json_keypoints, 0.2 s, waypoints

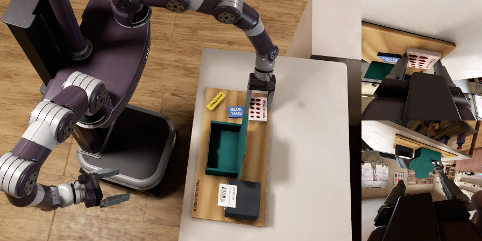R 201 -359 194, 76 54 -37, -64 71 -28, 94. L 564 130 30, 13 -55 -83, 97 22 0, 69. Base. Camera 486 -623 1521, -12 37 -92, 95 30 0
{"right": {"points": [110.3, -422.8, 238.2, 237.9, -399.2, 209.5, 164.7, -317.8, 177.7]}, "left": {"points": [549.5, 195.5, 129.2, 607.9, 140.0, 29.8, 521.0, 120.0, 29.8]}, "base": [0.0, 0.0, 0.000]}

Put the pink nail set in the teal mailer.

{"right": {"points": [110.5, -422.7, 238.3, 238.1, -399.1, 209.7, 164.9, -317.7, 177.7]}, "left": {"points": [525.2, 190.7, 171.3, 582.1, 135.0, 71.5, 497.1, 115.5, 72.1]}, "base": [-0.2, -0.1, 0.000]}
